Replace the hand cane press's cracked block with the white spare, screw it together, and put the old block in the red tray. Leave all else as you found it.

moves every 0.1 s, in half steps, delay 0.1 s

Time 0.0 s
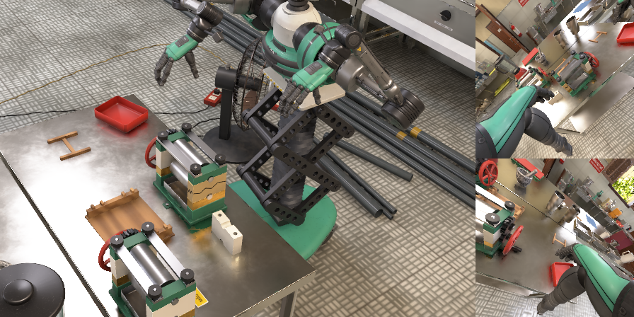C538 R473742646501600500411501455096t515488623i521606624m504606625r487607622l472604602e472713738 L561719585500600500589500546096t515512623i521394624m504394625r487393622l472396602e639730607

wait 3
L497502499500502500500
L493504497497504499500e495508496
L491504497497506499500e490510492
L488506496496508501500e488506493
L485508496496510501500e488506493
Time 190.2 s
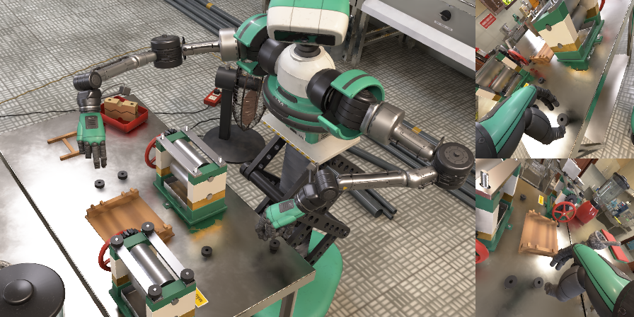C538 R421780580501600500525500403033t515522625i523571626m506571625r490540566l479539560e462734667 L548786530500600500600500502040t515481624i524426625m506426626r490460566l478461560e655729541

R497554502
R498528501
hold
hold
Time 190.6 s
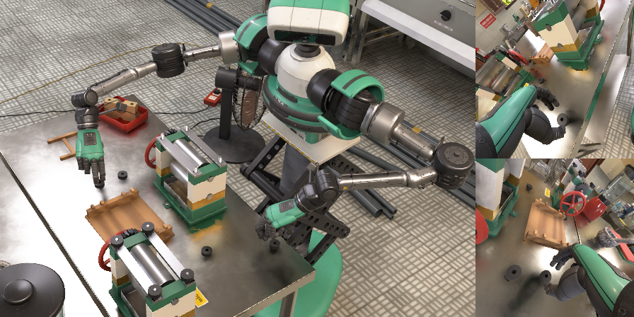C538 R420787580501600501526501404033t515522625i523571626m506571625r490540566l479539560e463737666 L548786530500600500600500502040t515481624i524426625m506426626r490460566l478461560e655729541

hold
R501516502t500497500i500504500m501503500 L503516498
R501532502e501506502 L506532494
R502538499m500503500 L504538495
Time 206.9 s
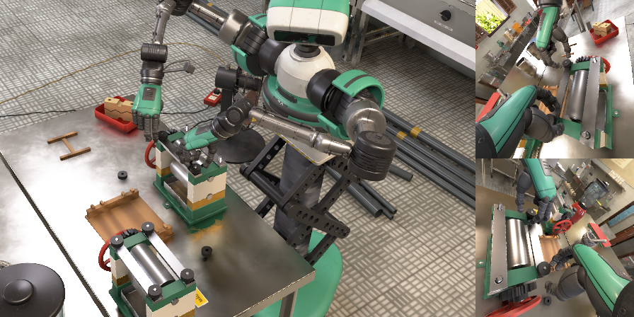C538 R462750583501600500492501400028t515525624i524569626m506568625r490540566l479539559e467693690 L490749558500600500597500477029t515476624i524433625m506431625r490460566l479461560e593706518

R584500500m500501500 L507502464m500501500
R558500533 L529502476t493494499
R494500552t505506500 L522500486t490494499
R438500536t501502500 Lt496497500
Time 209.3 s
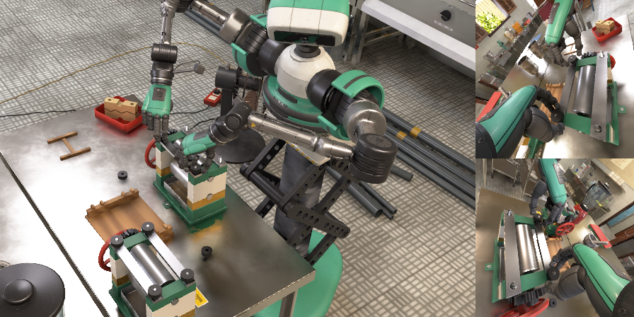C538 R466750585501600501491501400028t516525624i524569625m506568625r490540566l479539559e469691693 L492750553500600500597500477029t515475624i523431626m506431625r490460566l479461560e596708517

Rm501500500
Rm500502500
Rm500502500
Rt500502500i500497500 Lt500497500i500504500m500503500
Rt500504500i500495500 L502500499t500495499i500504499m500503499
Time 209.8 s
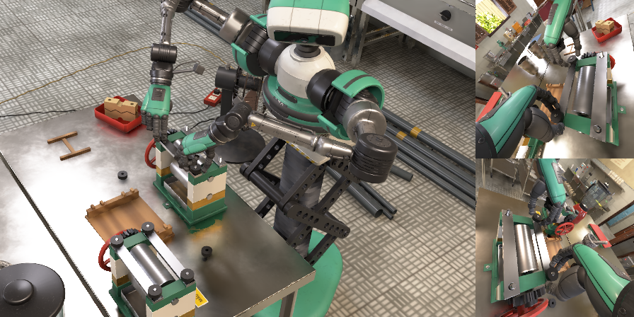C538 R466750585501600500491500400028t515525624i524569625m506568625r490540566l479539559e469691693 L493750553500600500597500477029t515475624i523432626m506432625r490460566l479461560e596708517

Ri500498500 L502498499t502478493i499512496m500510496r500500498l500499498
Rt500504499i499497499m500498500 L502498499500502500500t504464485i498519493m499517492r500500497l500500497
R501498502500502500500t501519494i498490497m500491497r500500498l500500498 L502498499500504500500t505461481i497521492m499520491r500500497l501500497
R501498502500510500500t503531487i498483494m499485494r500500497 L502496499500510500500t504461481i497521492r500500497l501500497e500494500
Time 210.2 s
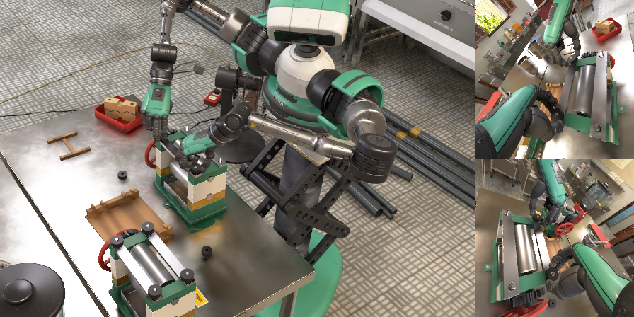C538 R467750585501600500491500400024t515528624i524567625m506568625r490540566l479539559e469691693 L493750553500600500597500476020t516470623i524435625m505435624r490460563l479461557e596708517

R500498500500520500500t503527489i498484495m499488495l501500497 L500496500500520500500t504464482m500518492r500500497
R500498500500546500500t504530488i497482494m500487495r500500497 L500498500500544500500t502470487i497518494m500515494r500500497l500500498
R503498501500574500500t504528488i497483494r500500497l501500498e514468481 L500498500500568500500t501478492i496513496m500510496r500500497l500500498
R503498498501594502500t505526490i497484495m500489496r500500497l500500498e507474464 L499498498500586500500t500485496i497509498m501507498l500499498
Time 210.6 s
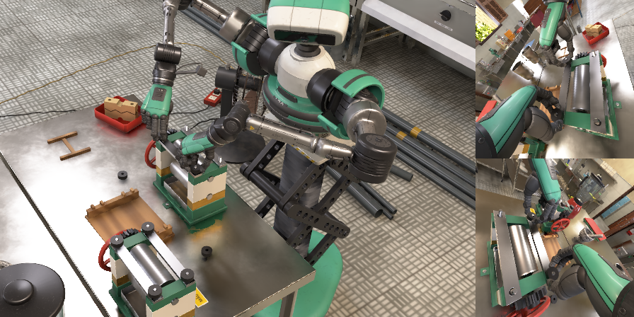C538 R467750585501600500468501405020t513531623i524566625m506565624r490540562l479540556e471686691 L493750553500600500590500456019t516469624i525435625m505435624r490460560l479461554e594710517

R503498498500604500500t506525490i497485495r500500497l500500498 L499500498500596500500t500488497i498508498m501506498r500499497l500499498
R502498499500608500500 L499500498500602500500t499488497i498508498l500499498
R501498497500610500500t508526489r500501497l500501498e530450404 L499500498500604500500t498489497m500506498e413512521
R501498497500612500500t508521492i498488496m500491496l500501498 L500500500500604500500t497492498i498507498m500504499r499499499l500499499
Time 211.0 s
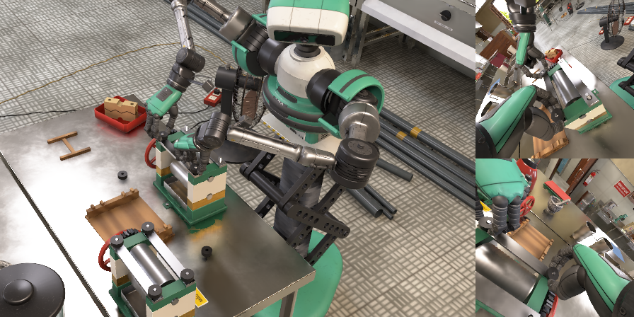C538 R467750585501600500414501450020t512531623i524566625m506566624r491540559l479540554e474678677 L492749553500600501542501409021t518470624i524434626m506435625r490459557l479459552e579714519

R501498497500612500500t509522492i498488496e538468394 L500500500500604500500t496491497i499508498m500505498
R501498497500584500500t510523491r499501499l500501499 L499500498500602500500t495487496i499509497m500507497r499498499
R502498499501542502500t512522492m499490496 L496498498498602501500t494484495i499511497m500508497e412492551
Rt514522492r499501499l500501499 L497498499498578501500t494480493i499513496m500510496
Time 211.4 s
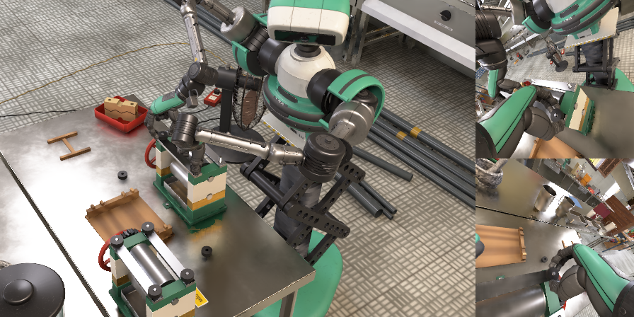C538 R467750585500600500401500512019t508531623i524564625m507567624r490541557l479541552e480674661 L492750552500600502472502404020t520470624i523434625m505435625r490457556l478459551e561714528

Rt515522492m499489496r500501499 L498498501497540499500t493479492i498515495m501511495
R500498500501502497500
Rt516523492r500501499 Lt490480493i498514496m501510497
Rt515522492 Lt493482493i499513496m500509496
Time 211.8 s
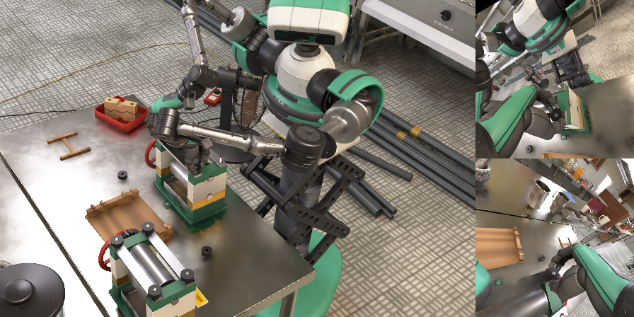C538 R467750585500600500401500514019t509531623i524564625m506566624r490542556l478542551e480674661 L492750553500600501448501415020t522469624i523434625m506435625r490457556l478459551e557714530

Rt508511497i499495498m499495498 L499498498t495491497i500506498m500504498
Rt499500500i499500500m500501500r500499500 Lt500500499i499500500m500500499
Rt500499500i500501500 Lt500501500i500499500m500499500
Rt500499500i500502500m500502500 Lt499502500i500499500m500499500
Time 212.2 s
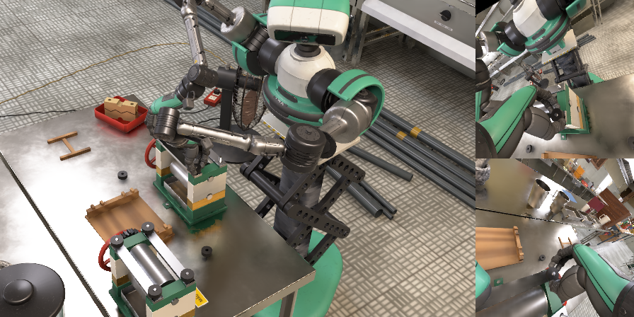C538 R467750585500600500401500514022t508529623i524566625m506567624r490542556l478542551e480674661 L492749553500600501448501415022t523470624i523432626m506434625r490457556l478459551e557714530

Rt501498500i500502500m500502500 Lt499502501i500499500m500498500
Rt501497500i500503500m500503500 Lt499503500i500498500m500497500
Rt504491500i500507500m500506500r500498502l500499501 Lt497508500i500493499m500492500r500501502l501502502
Rt505492501m500505501r500499506l501498505 Lt495508500r500502506l501502505
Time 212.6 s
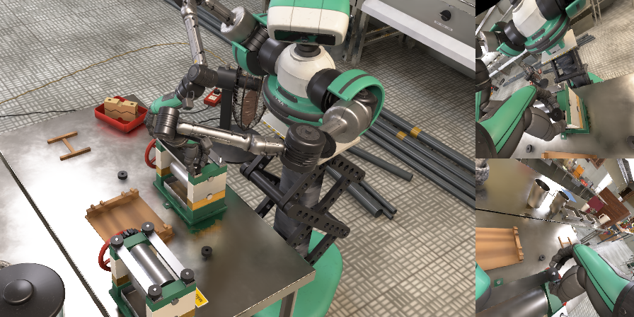C538 R467750585501600500401501515031t509525623i524570625m506572624r490541556l478542551e480674661 L492749552500600501448500415031t521475624i523428625m506429625r490457556l478459551e557714531

Rt505495501i499504501r500499505l500499504 Lt495506500i500497500m501496500r500501504l501502505
Rt503498501l500499503 Lt496503500r501503504
R501486502r500501504l501498503 L501486502r500502504l500500502
R501466502t501500500r500500504 L501462502l500500502
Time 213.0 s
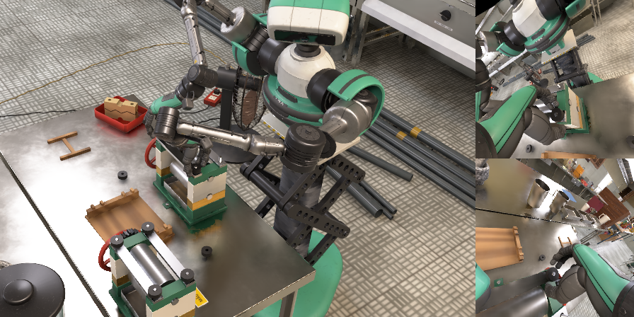C538 R467749585501600500401501515040t514519624i524574626m506575625r490540562l478539556e480674661 L492749552500600500448501415041t516481624i523425625m507425625r490461563l479461557e557713531

R494446502500494500500t501500500r500501503l501499502 L503440493501494502500r500500502
R483436504500484500500r500500502l500500501 L506430484501484502500r500499501l500500502e506466498
R464448507500466500500 L512446463500466500500r500499501e533470485
R447474511498446501500l500501501 L518474440500446500500r500499501
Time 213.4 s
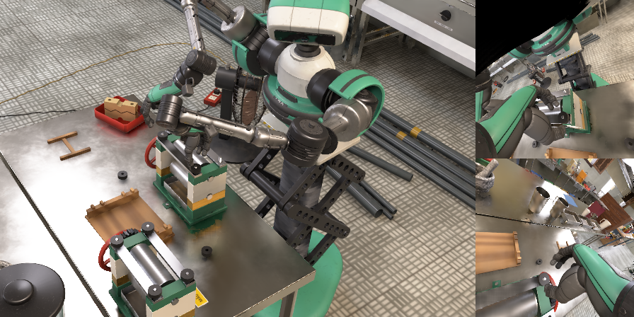C538 R463738585501600500400501503040t515519624i523574626m506575625r490541566l479538558e480673668 L493737549500600501458500409041t516481624i523425625m507425625r490460565l478461559e559708530

R437500513498436501500 L522502428500432500500
R438516512500432500500l500501501e468542579 L520522429502426499500r500500501
R446528509500432500500l500500501e471548569 L518540440500426500500
R458542509498432501500e473554561 L516556451500428500500
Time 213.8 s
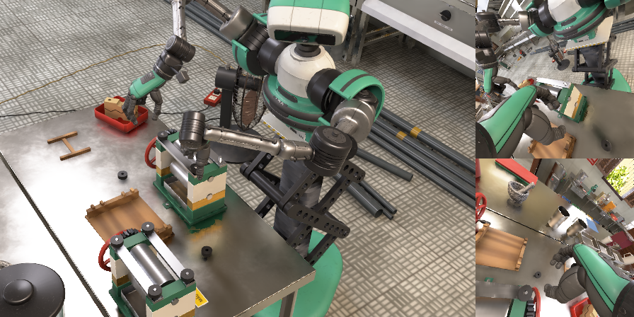C538 R451740588501600500410501457040t515519624i523574626m506575625r490541566l479539559e473681684 L496740535500600501507501400041t516481624i523425625m507425625r490460566l478461559e575711521

R467554508498432501500e475558553 L514568460500428500500
R469562508500432500500e478558543 L512572463500428500500e588522480
R471564507500432500500e480556535 L513576465500428500500
R471564507498432501500 L513574465500428500500
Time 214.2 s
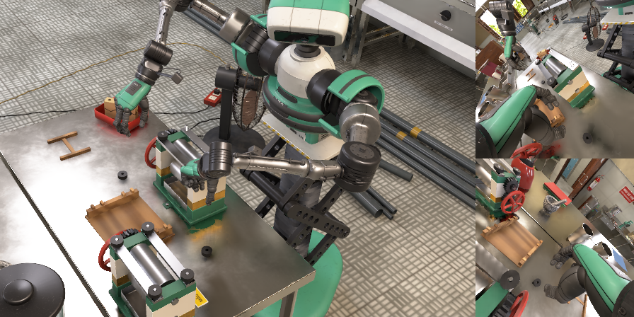C538 R445752589501600501440501420040t515519624i523574626m506575625r490540566l479539560e468692693 L499755527500600501555500417041t516481624i523425625m507425625r490460566l478461559e592716516

R470566505498432501500 L513578465501428502500
R470566505500432500500 L510580465499428503500
R472568504500432500500 L507584471498442501500
R470570505498434501500 L505592482498466501500
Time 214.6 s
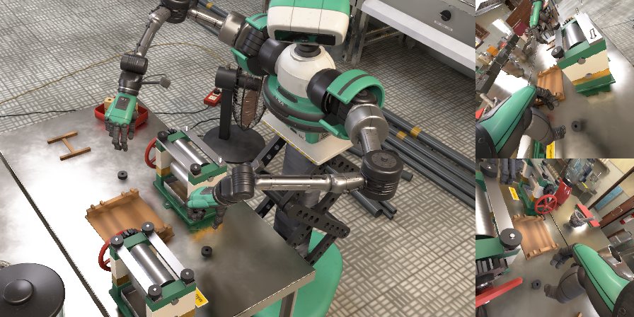C538 R439766590501600501483501401040t515519624i523574626m506575625r490540566l479539560e464705693 L501771520499600501588501452041t516481624i523425625m507425625r490460566l478461559e605720516

R476576504498446501500 L503586493500484500500e507518500
R485584503500464500500e489544476 L503568498e500512500
R494576502500482500500e493532483 L500538500
R498558501e497518488
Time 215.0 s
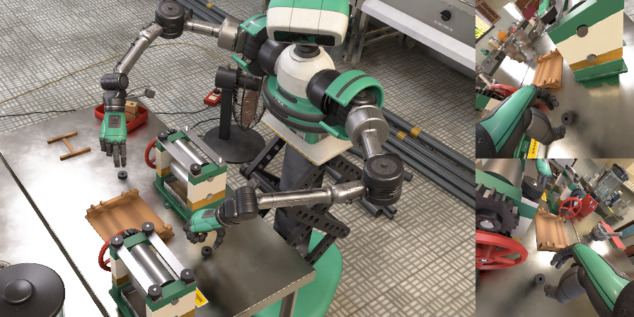C538 R435782591501600501511501401040t515519624i523574626m506575625r490540566l479539560e462715689 L501785519500600501591501459041t516481624i523425625m507425625r490460566l478461559e605724516

R501534502e498510494
Re500506500
hold
R500500500 L500500500
